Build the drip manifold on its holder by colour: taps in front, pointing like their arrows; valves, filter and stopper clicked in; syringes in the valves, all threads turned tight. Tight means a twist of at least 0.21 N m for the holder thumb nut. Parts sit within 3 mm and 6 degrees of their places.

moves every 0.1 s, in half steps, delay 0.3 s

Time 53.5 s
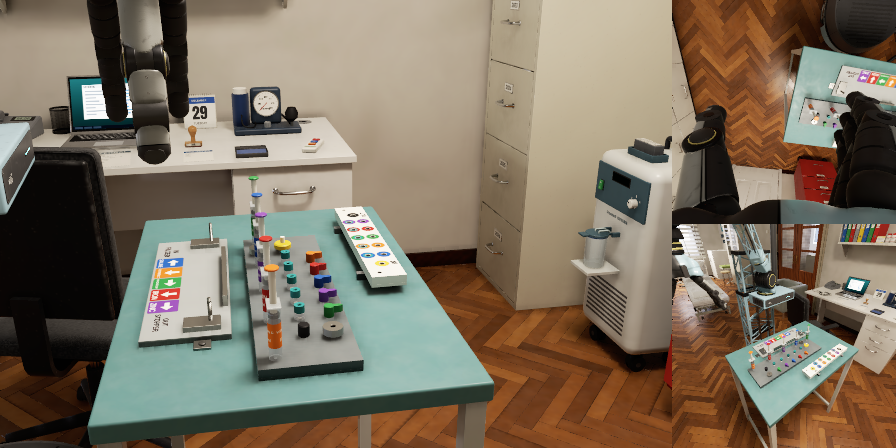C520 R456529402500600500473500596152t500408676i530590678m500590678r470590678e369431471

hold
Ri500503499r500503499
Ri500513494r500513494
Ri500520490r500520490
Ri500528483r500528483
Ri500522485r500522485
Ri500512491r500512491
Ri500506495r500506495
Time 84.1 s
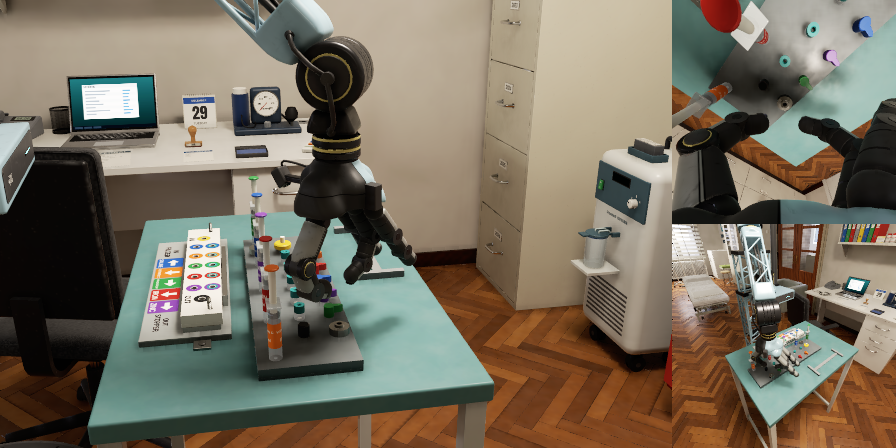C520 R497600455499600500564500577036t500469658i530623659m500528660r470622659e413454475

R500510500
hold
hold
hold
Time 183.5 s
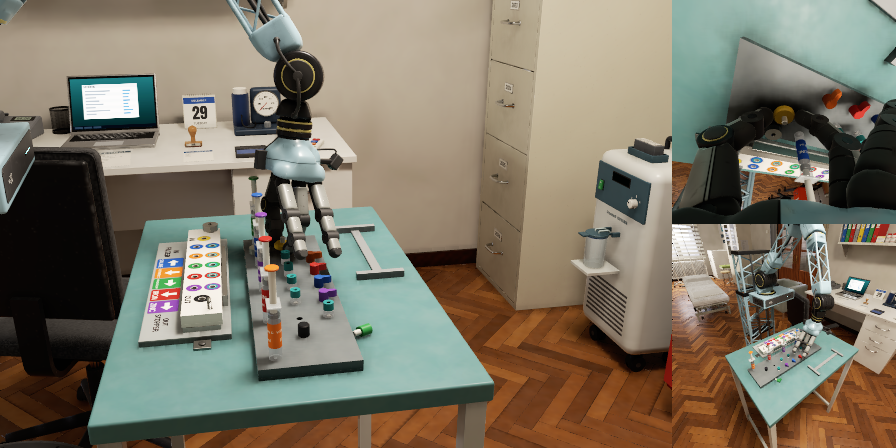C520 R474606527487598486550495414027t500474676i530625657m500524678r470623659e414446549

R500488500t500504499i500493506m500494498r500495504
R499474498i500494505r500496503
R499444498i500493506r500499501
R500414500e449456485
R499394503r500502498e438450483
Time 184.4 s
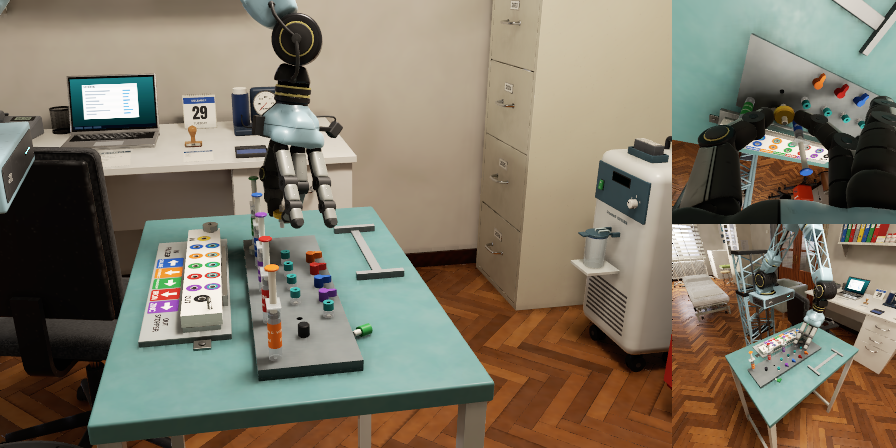C520 R473587527488598487550494413026t500475676i530614666m500523678r470615665e400435545

R443476507501576502500
R437496509501582502500i500496503r500497502
R436500507501582502500i500501499r500497502
R434510506501582502500
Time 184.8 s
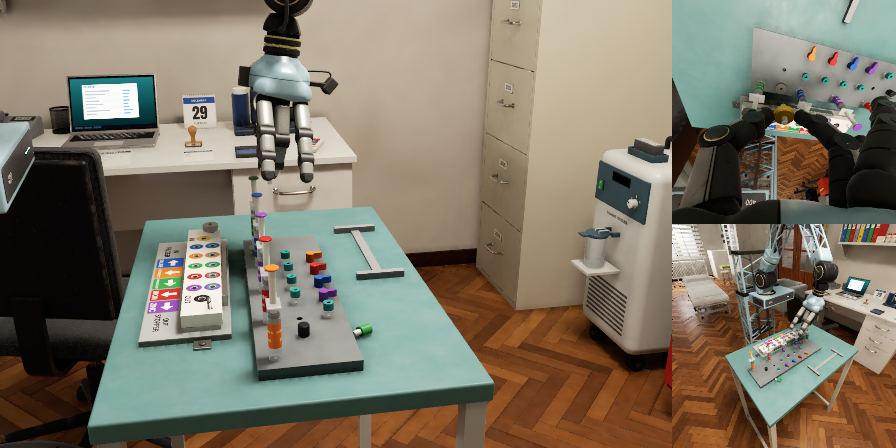C520 R468572527485598490525494403026t500475676i530614666m500523678r470613666e391429544

R434524507501582502500i500501499r500498501
R436554507500582500500i500498501r500498501
R439578508500578500500
R446590505501566502500
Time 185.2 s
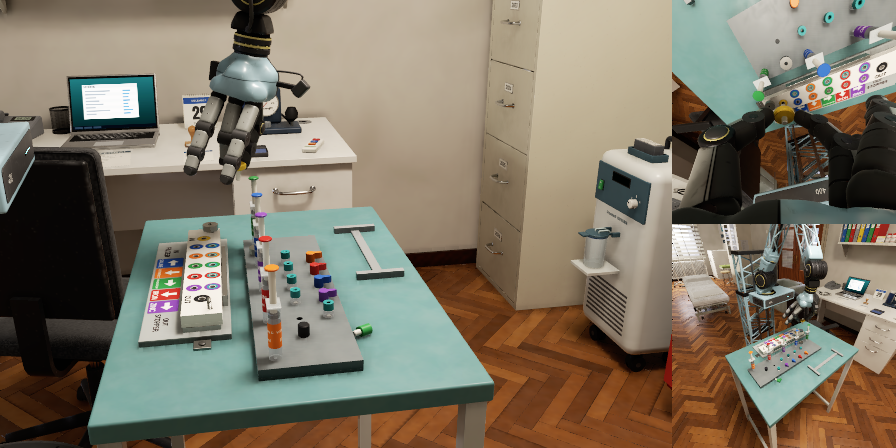C520 R454572529482598501466495406026t500475676i530611668m500523678r470610668e383426543

R460584502501552502500i500498501
R477558502500530500500
R490530502
R498510501
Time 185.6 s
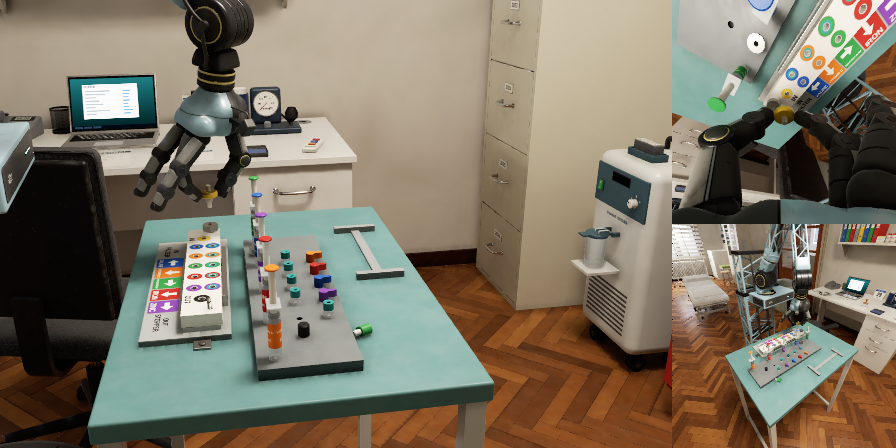C520 R440589531485598512418494443026t500475676i530609669m500523678r470608669e388428546

R499504498500500500500
hold
hold
hold
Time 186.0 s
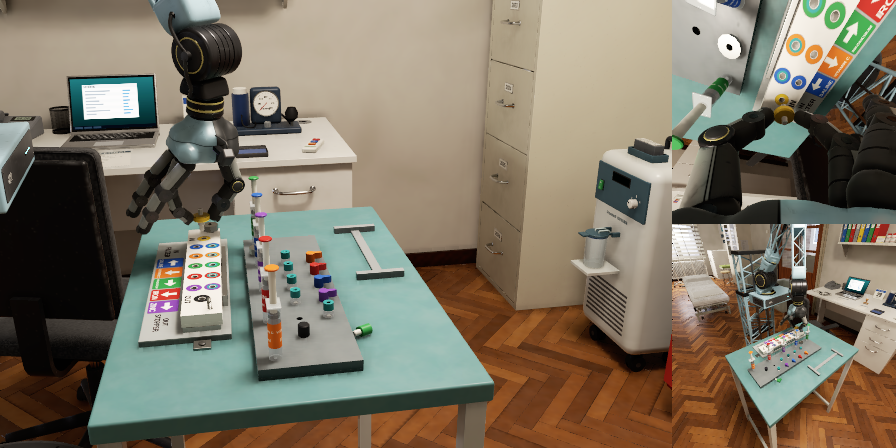C520 R438595531486598513413494450025t500475676i530608670m500523678r470608669e391430546

R503504501
R504508500497500499500
R504512500
R501514502
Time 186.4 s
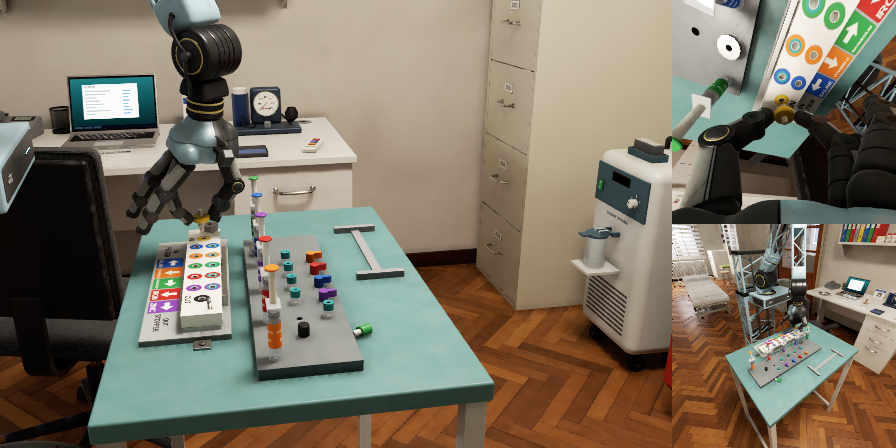C520 R438595531486598513413494451025t500475676i530608670m500523678r470608669e391429546

R499514503
R497512503
R497510503
R498506501
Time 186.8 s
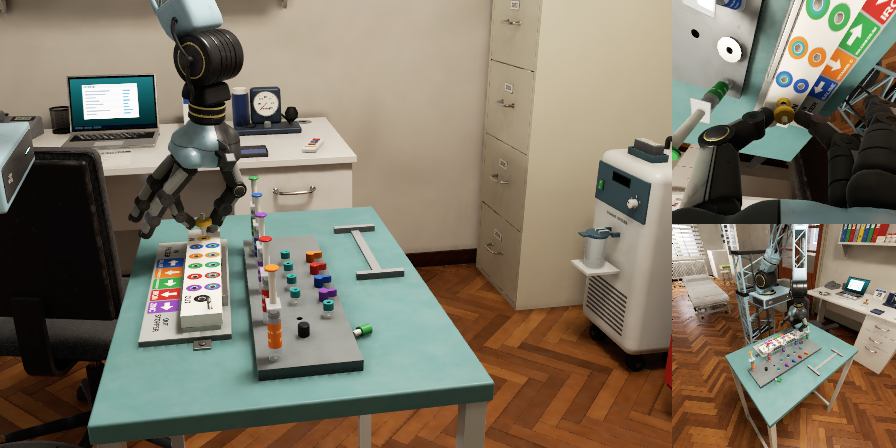C520 R439598532487598512413494451025t500475676i530608670m500523678r470608669e393431547

hold
R500500500
hold
hold
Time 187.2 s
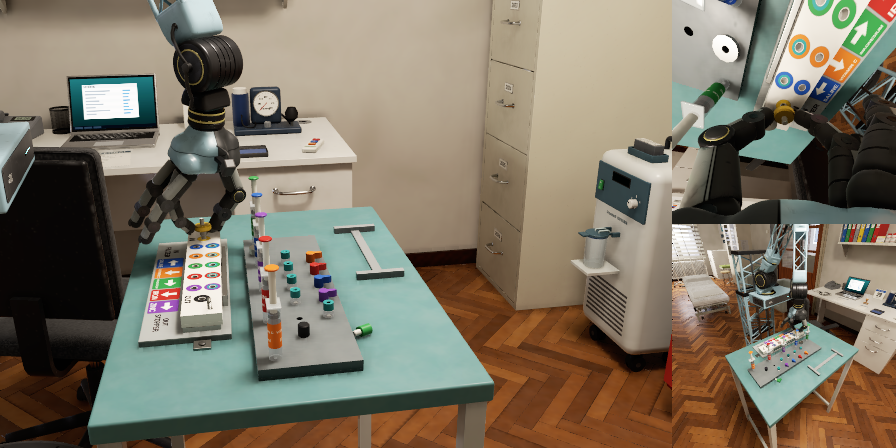C520 R438600532487598511413494451025t500475676i530608670m500523678r470608669e394432547

R500506500t500507498i500501499m500490497r500501499
R500512500t500518493i500502499m500473489
R502516499t500531486i500499501m500455476r500499501
R502516499t500537481i500494504m500447467r500494504
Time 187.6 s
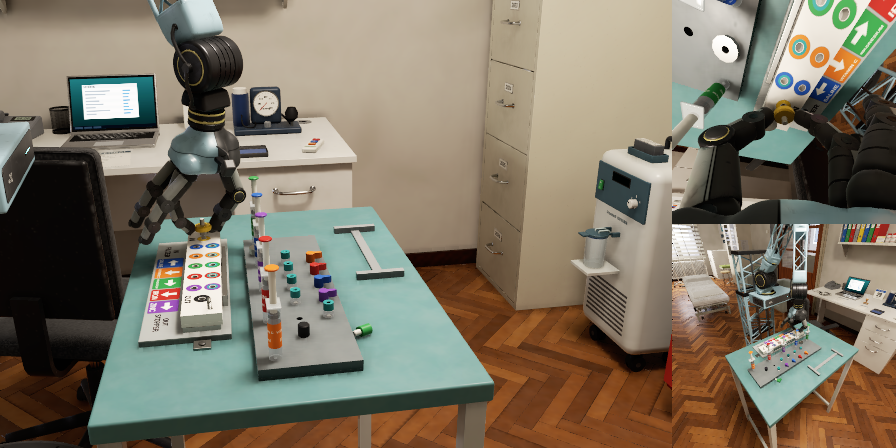C520 R438600532487598511413494451025t500475676i530608670m500523678r470608669e394432547

R501518502t500536481i500492505r500492505
R499524503i500493504r500493504
R499528503i500495503r500495503
R498532501i500496502r500495502
